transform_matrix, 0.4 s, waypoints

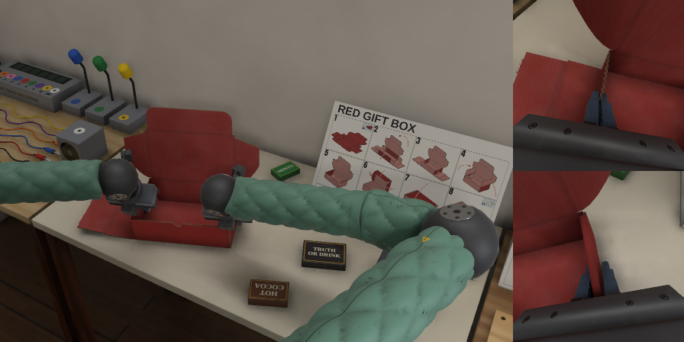R 835 -188 22, 55 -3 -83, -3 -100 2, 16. L 844 41 37, 54 -1 -84, -2 -100 0, 3. Base. Camera -173 -366 948, 79 10 -60, 12 -99 -1
right matrix: 0.834 -0.029 0.552 0.835 -0.013 -0.999 -0.033 -0.188 0.552 0.021 -0.833 0.022; gripper: 0.016
left matrix: 0.838 -0.021 0.545 0.844 -0.018 -1.000 -0.010 0.041 0.545 -0.002 -0.839 0.037; gripper: 0.003
base: 0.000 0.000 0.000

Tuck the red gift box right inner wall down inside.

right matrix: 0.808 -0.026 0.589 0.839 -0.020 -1.000 -0.017 -0.188 0.589 0.002 -0.808 0.025; gripper: 0.000
left matrix: 0.839 -0.020 0.543 0.845 -0.018 -1.000 -0.009 0.041 0.543 -0.002 -0.839 0.036; gripper: 0.022
